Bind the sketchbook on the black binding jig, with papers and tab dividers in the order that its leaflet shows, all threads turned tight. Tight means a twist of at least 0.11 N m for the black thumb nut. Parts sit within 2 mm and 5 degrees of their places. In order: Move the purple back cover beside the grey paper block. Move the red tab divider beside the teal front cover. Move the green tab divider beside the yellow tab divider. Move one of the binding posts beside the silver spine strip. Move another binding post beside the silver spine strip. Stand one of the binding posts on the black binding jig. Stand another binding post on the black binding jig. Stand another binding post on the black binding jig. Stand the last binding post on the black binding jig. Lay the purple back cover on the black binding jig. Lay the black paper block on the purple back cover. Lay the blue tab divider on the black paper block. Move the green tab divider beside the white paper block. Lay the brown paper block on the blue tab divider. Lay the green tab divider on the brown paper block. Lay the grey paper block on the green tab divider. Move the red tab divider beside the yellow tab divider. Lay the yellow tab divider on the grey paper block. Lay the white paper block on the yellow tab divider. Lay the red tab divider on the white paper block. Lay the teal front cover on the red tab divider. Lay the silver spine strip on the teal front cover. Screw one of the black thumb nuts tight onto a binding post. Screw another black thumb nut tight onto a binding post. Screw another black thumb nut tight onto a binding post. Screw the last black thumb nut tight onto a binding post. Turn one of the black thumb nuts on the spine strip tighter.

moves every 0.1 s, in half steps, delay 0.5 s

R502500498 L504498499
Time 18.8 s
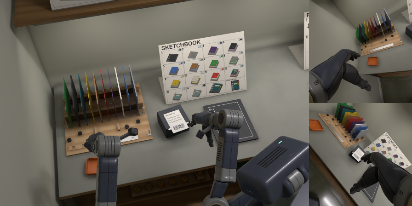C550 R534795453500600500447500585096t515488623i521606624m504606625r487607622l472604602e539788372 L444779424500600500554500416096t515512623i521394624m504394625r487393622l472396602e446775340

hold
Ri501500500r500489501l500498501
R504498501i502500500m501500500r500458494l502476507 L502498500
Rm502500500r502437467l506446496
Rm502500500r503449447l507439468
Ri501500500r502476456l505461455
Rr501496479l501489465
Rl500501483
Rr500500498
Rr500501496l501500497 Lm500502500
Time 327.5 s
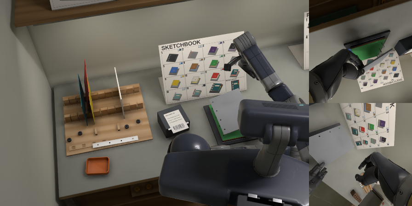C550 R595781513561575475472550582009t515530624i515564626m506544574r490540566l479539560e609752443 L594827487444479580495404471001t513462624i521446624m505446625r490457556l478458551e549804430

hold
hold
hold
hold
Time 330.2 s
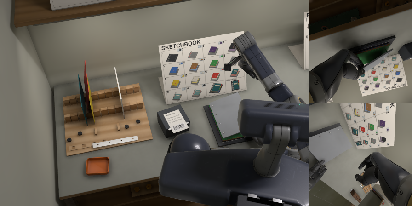C550 R595781513561575475472550582009t515530624i515564626m506544574r490540566l479539560e609752443 L593834487445481581493404472003t513463625i521446624m505446626r490457556l478458551e549805429

hold
hold
L501498504500502500500m500501499
L505498517500506500500
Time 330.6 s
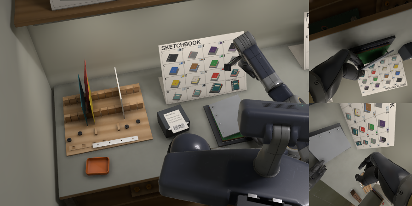C550 R595781513561575475472550582009t515530624i515564626m506544574r490540566l479539560e609752443 L593834487445481581493404472008t513466625i521442624m505442626r490457556l478458551e549805429

L519498523500512500500
L538500518500518500500
L545488509500520500500i500502500m499500500
L536464502500516500500i500503499
L515442496500510498500t500501500i500503500m500498501r500501501l500500501
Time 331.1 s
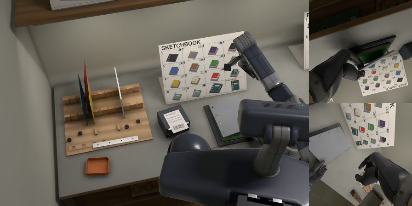C550 R595781513561575475472550582009t515530624i515564626m506544574r490540566l479539560e609752443 L594834489447481582492404473009t513466625i521442624m505442625r490457556l478458551e549805430

L487428492499504496500t501501500i501499501r500502504l500501503
L456432497498500489500i502497501m502498500l501503504
L426452507499498480500i502496501r500502506l500501504
L405470513498496475500t501500500r500500504l500501502
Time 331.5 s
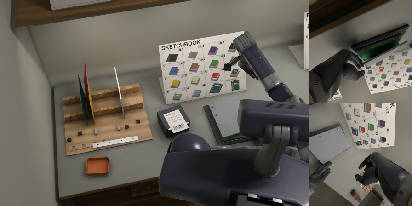C550 R595781513561575475472550582009t515530624i515564626m506544574r490540566l479539560e609752443 L603830492458481589489404474008t513466625i521444624m504442625r490457556l478458551e551803431

L398476516498496475500i501498500r500500503l500500502
L398478516498498475500i501499500r500500502
L398478516498498473500r500501503l501500502
L400478517498496473500r500500502
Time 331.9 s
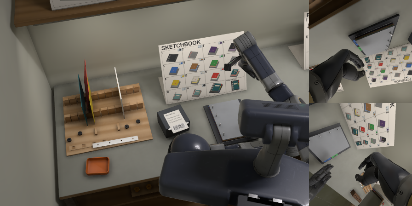C550 R595781513561575475472550582009t515530624i515564626m506544574r490540566l479539560e609752443 L595817492458486590480405476011t514467625i522442625m506440625r490459560l478461554e540807433

L400478517498496475500r500500502l500500502
L400478517498498475500l500500502
L400478517498498473500
L400478517498498473500
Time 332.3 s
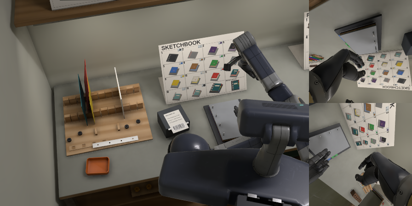C550 R595781513561575475472550582009t515530624i515564626m506544574r490540566l479539560e609752443 L572813497455498589461410478012t515467625i524440625m506440625r490460564l478461557e521816425

L400478517496498475500
L400478515496498475500
L400478517498498475500
L400478517498498473500
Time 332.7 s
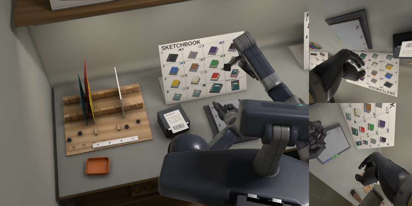C550 R595781513561575475472550582009t515530624i515564626m506544574r490540566l479539560e609752443 L550809501454509588444419479012t515467625i524440625m506440625r490460566l478461559e512821411

L400478517496498473500
L400478517496498475500e468492525
L400478517498498475500
L399480514498498477500
